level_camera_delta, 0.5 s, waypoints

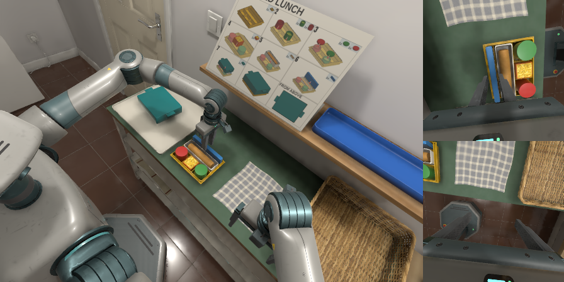R 186 637 129, 0 100 0, 72 0 -69, 128. L 68 755 541, 0 100 0, -69 0 -72, 32. Base. Camera 825, 9 80 60, 99 -11 0

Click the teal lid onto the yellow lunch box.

R499500500500500500500 L375469639500505499500 B500500500
